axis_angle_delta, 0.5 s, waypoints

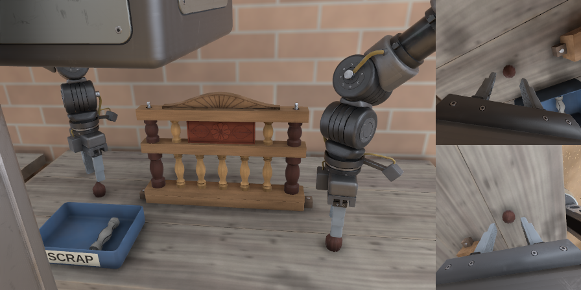R 392 -320 65, 0 0 -100, -100 1 0, 52. L 470 286 69, 0 0 -100, -51 -86 0, 52. Camera -212 -256 495, 88 26 -41, 26 -96 -4

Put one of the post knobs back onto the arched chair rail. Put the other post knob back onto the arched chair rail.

right position: -0.2 -0.1 -4.7
left position: 0.0 -0.3 -5.0; rotation: 0.24 -0.63 0.74 0.2
